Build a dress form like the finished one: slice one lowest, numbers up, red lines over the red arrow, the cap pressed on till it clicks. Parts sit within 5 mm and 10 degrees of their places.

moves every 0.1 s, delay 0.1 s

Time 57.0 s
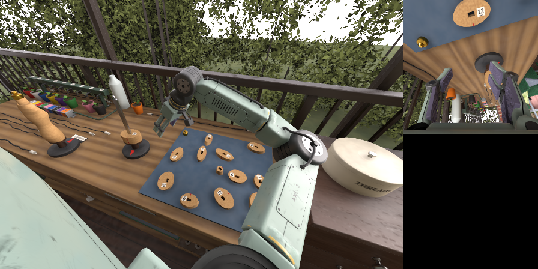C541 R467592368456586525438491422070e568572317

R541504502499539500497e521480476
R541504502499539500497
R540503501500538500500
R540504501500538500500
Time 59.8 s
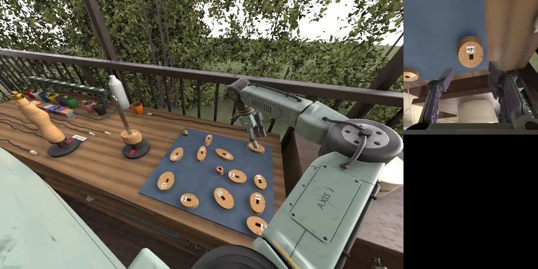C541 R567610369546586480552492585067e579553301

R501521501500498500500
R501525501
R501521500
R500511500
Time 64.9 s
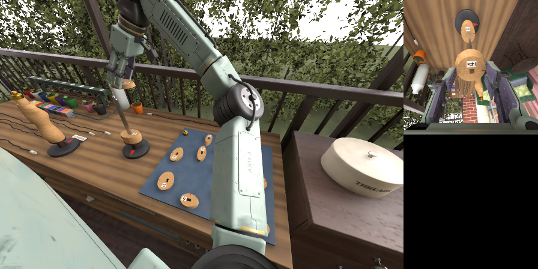C541 R433542370450587500483490402055e521545328

R484500501
hold
hold
R501500501500500500500
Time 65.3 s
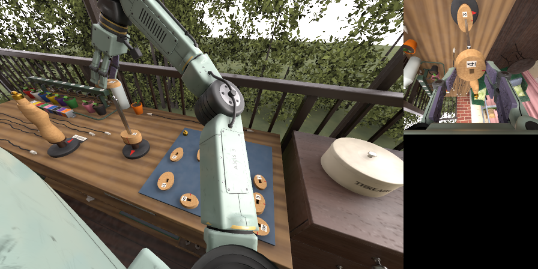C541 R424542370449586499487491401055e513544329

hold
hold
R501511500
R501522500500500499500
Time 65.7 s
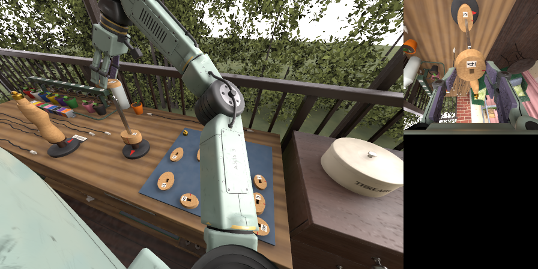C541 R424542370449586499487491401055e513544329

R500526500
R500522500
R500518499
R500516500
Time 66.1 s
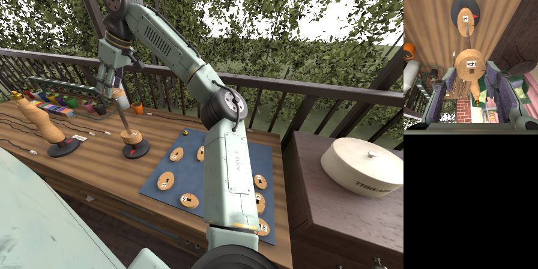C541 R424552370450587499487491401055e518552331

R500517500e508508502
R500522500e510511502
R500534500e514521504
R500545500e514528506
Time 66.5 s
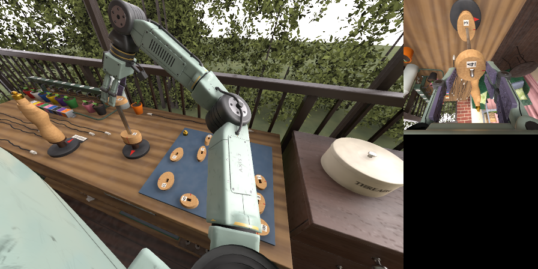C541 R424561370450587499487491401055e522557333

R500550501e515530505
R500551500e513530504
R500550500e514530502
R500547500e512528501
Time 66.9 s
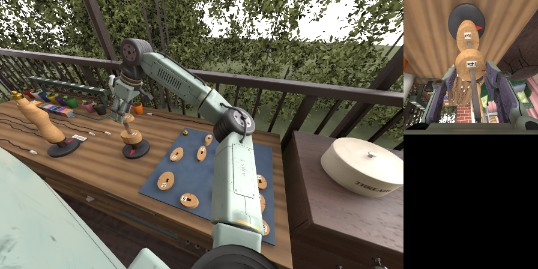C541 R424582370450587499487491401055e528570334

R500537500e509521500
R500524500
R500512500
hold
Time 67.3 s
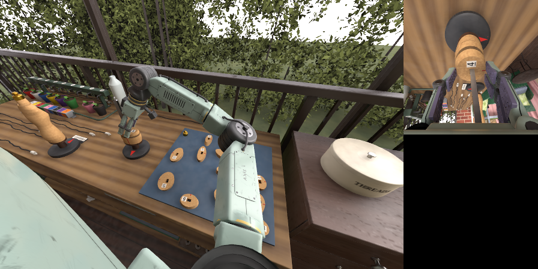C541 R424596370450586499487491401055e530577335

hold
R500500500500500500512
hold
hold
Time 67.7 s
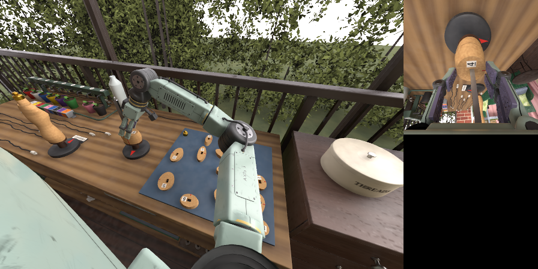C541 R424597370450587499487491401056e531578335

hold
hold
hold
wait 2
R513496498
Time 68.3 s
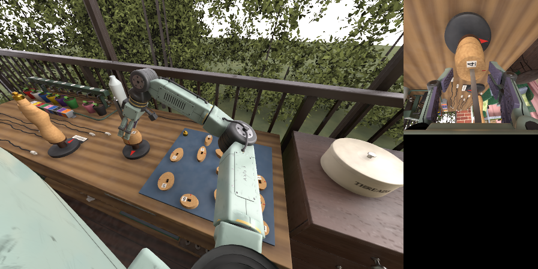C541 R424597370450587499487491401067e531578335

R527492496
R544489493
R553488489500498500500e542502486
R559491482499494500500e548505481
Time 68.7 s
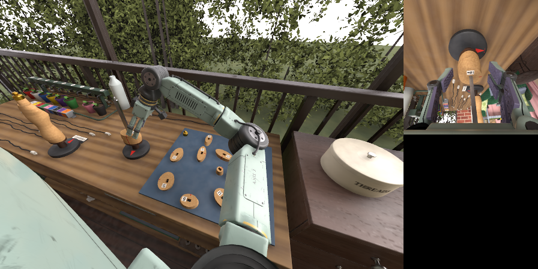C541 R441592367450586499488492401067e545578331

R558496476499490500497
R557501471500485499500
R558505467500480499500e536519478
R557507465499476500500e533517477
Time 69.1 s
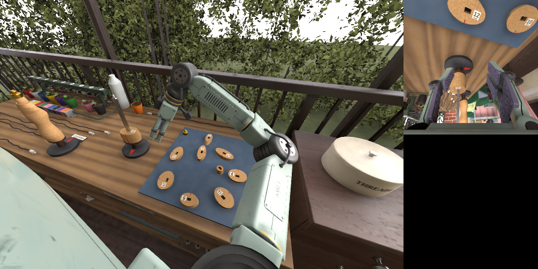C541 R462591357451587491504492400064e558582324

R556506466499475500500e535506473
R556506467499475499500e537491469
R557506466499475499500e540476463
R557506466499475499497
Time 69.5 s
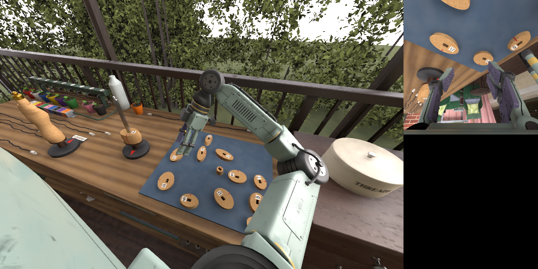C541 R486595343456586475538492408064e574586312

R558506466499475499500
R557506466499475499500
R557506466499475499500e532452448
R557506467499475500500e533402429
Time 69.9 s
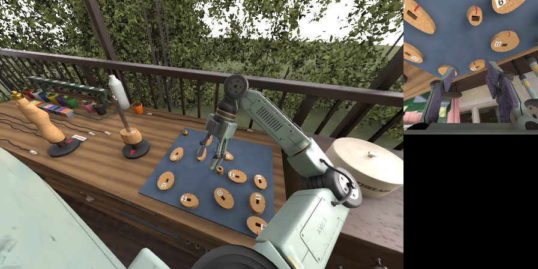C541 R510597329468586461568492427061e586588299

R559505465499476499500e520415432
R557506467500477500500e507454447
R556506469500479500500e505468451
R551511470500484499500e505483456
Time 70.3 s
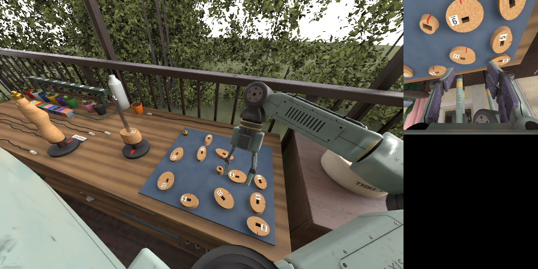C541 R535599315483586453588492454061e596557272

R542516475499490499500e503488463
R527522485499495499500e502496478
R513523493500498499500e502503491
R504516499
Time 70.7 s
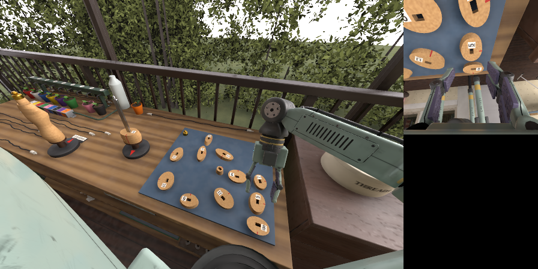C541 R550608306489586450593491465061e598553256

hold
hold
hold
R500500500
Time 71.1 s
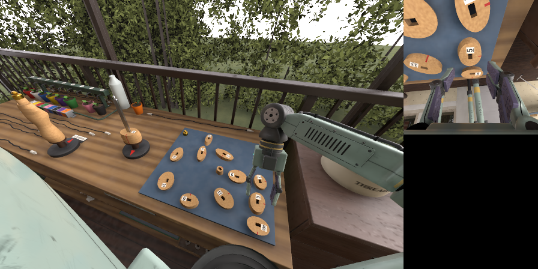C541 R550610306490586451593491465061e598553256

R500502500
R501511500
R501520499
R501523500e503510501
R500520500
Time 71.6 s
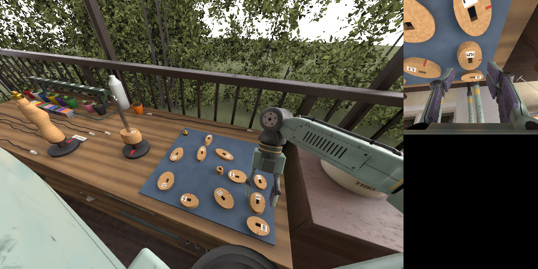C541 R551614306490586450593491465061e599556256

R500511500
R500504500
hold
R500500500500500500485
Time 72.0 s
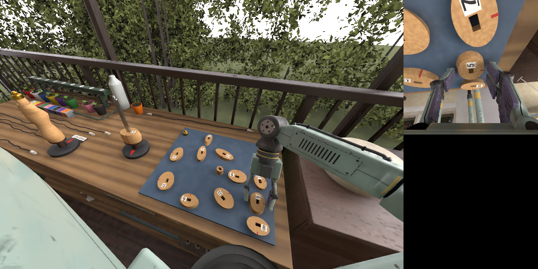C541 R551619306490586450593491465061e600558257

hold
hold
hold
hold
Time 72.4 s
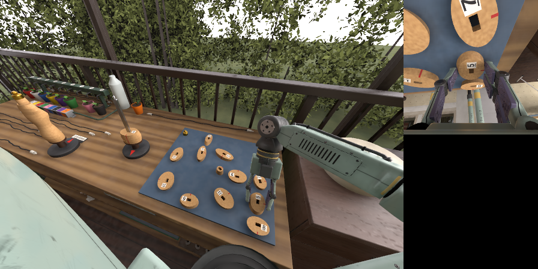C541 R551619306490586450593491465051e600558257

hold
R500500500500500500493
R500500500500500500504
hold
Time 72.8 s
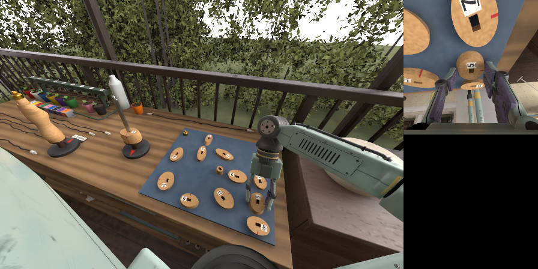C541 R551619306490586450593491465050e600558257

hold
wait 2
R498488501
R494473502e496485501
R484460508500502500500e492477509
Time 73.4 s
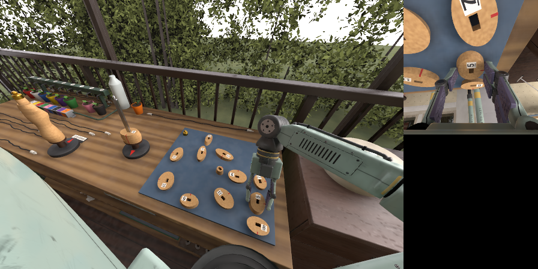C541 R550618306490586450593491465050e599558257

R472456514500504500500e488473519
R459459521500507500500e484473529
R450464525500511501500e485484537
R447468527499516501500e489500540
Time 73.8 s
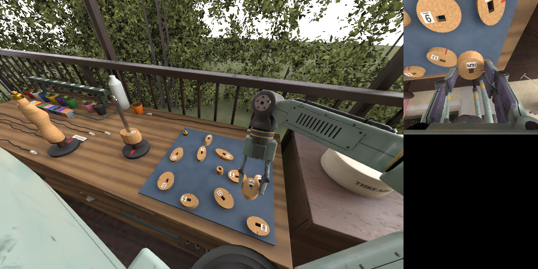C541 R539600311488587452591491460050e594547264

R448470527499519501500e489504538
R447470527500520501500e488506537
R446469527501521501500e486507538
R448470526500521501500e484507537
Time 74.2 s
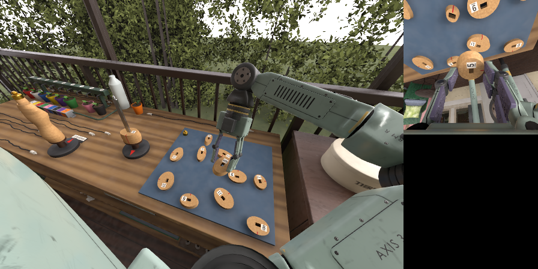C541 R517587323476586456578491439050e589547281

R448470527500521501500e480505537
R447469527500521501500e476505538
R446469527500521501500e473504538
R447469528500521501500e470503537
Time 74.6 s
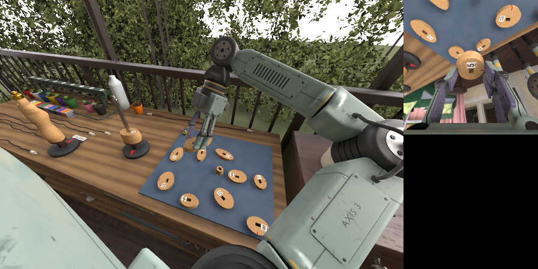C541 R495574334464586465557491418050e580548297

R447469528501521500500e466500535
R446469528501521500500e462497533
R447470527501521501500e460493528
R448470527501521501500e457491525
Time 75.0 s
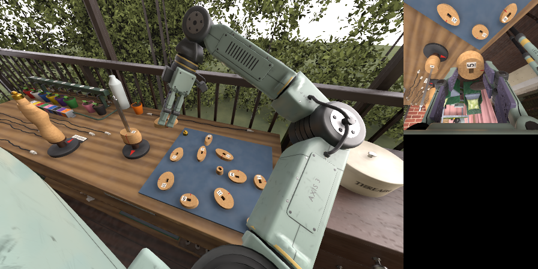C541 R472560345455587477530491405050e565548312

R447470528501521501500e453487522
R446474529501519500500e449488520
R445478529501517500500e444492519
R444485530501513501500e442495517
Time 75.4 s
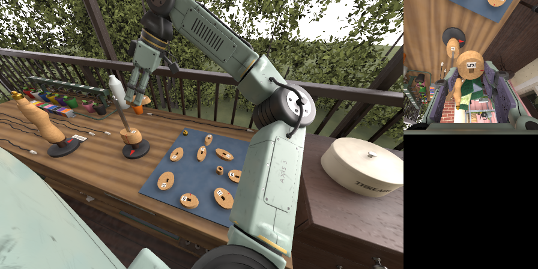C541 R450548356451586491502491400050e545543322

R447492528501509501500e445494510
R459497522501505500500e456494504
R471500516501503500500e468496502
R485500509
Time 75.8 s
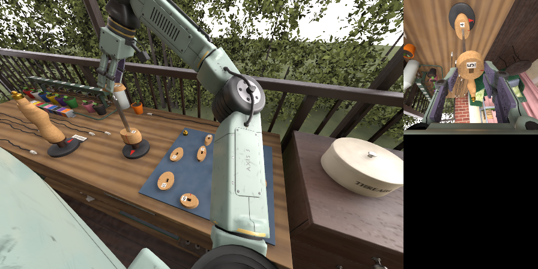C541 R428543367450586497488490401050e521540326

R495501504
hold
R501501501
hold
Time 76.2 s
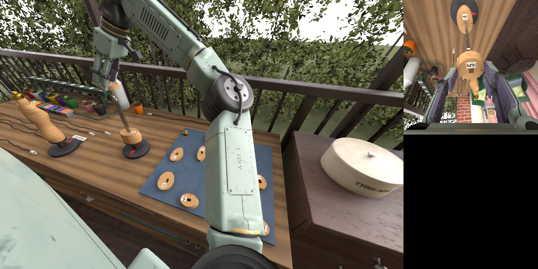C541 R424543369449586499487491401050e517540326

hold
R500510500501500500500
R500520500
R501522501501499500500
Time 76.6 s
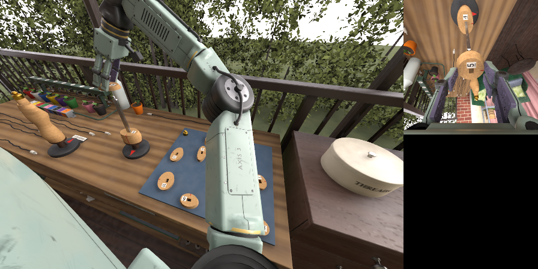C541 R424545369450586499487492401050e518541327

R501518501
R500515500
R500514499e507505501
R500517500
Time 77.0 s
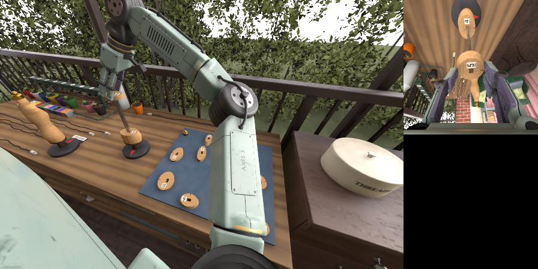C541 R424553370449586500488493401050e522546329

R500521500
R500532500
R500542500e515521505
R500547500e514521505
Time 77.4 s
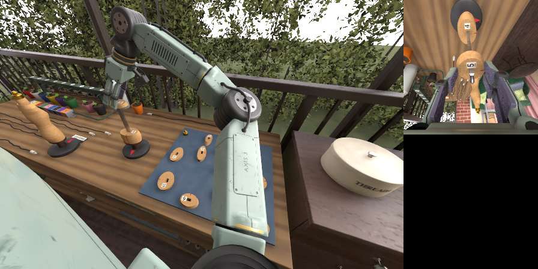C541 R424563369450586500488493401050e526551330

R501547500
R501547500
R500543500
R500533500e506515502
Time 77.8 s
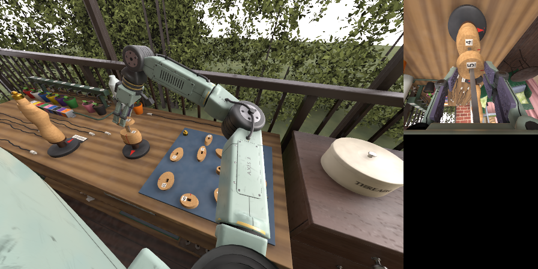C541 R424583369449586500488492401050e531561332

R500521500
R501509500
R500504500
hold
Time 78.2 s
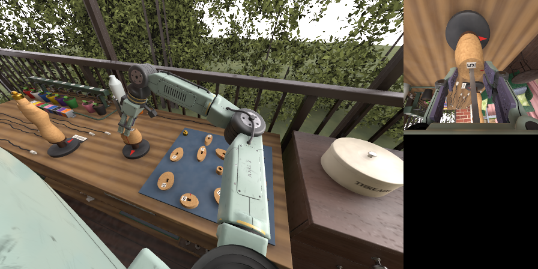C541 R424593369449586500488492401050e534566333

hold
R500500500500500499513
hold
hold
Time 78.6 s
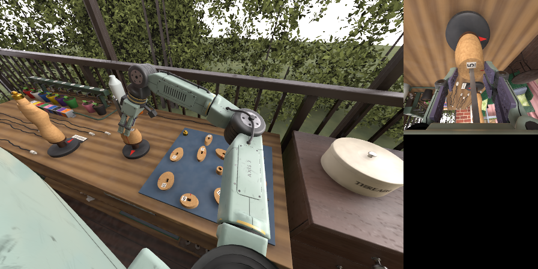C541 R424593369450587500488492401052e533566333

hold
hold
hold
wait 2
R513498499
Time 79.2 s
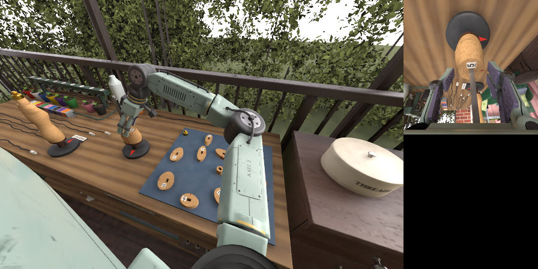C541 R424593369450587500488492401063e533566333

R528496496
R545495490e541503487
R554495482500500500497e552503480
R555499471e556507475
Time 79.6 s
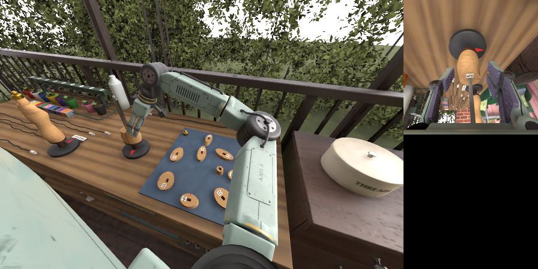C541 R438591366450587500487493401063e543567330

R549503460499499500496e554510472
R540507455499497500500e545511473
R532507457499492499500e533511478
R524507465499482498500
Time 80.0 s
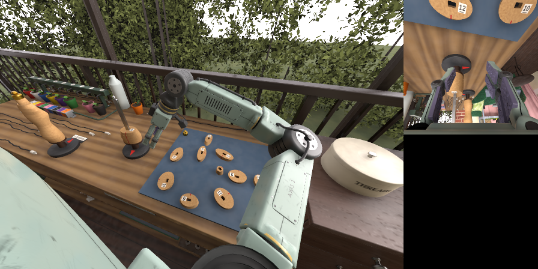C541 R459593348450586498492493401059e568571317

R518505473499472496500
R515505478500466494500
R513504481502463492500e482497513
R512503483503463490500
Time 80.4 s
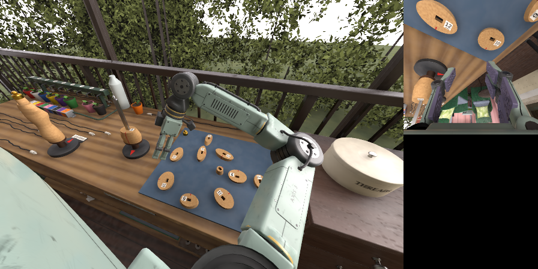C541 R465595339459589481530493405059e568575318

R512503484505463489497e481481511
R512503484506462490500e488466503
R512502484507462492500e492458497
R512502484507462494500e495460493
